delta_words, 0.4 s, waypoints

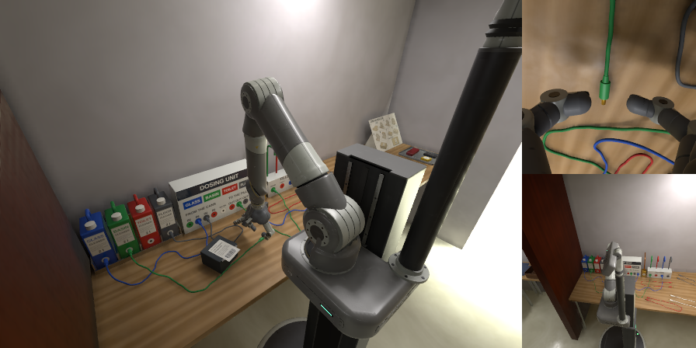R -20 783 842, 1 99 10, -77 -6 64, 38, tips 0 -32 158, 30 125 157, 0 30 160, -30 125 157. Base. Camera 841, -1 48 88, 100 1 0

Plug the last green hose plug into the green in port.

R down 6 tipaway 1 close 2t500503500i500500500m500497500r500500500 B500500500
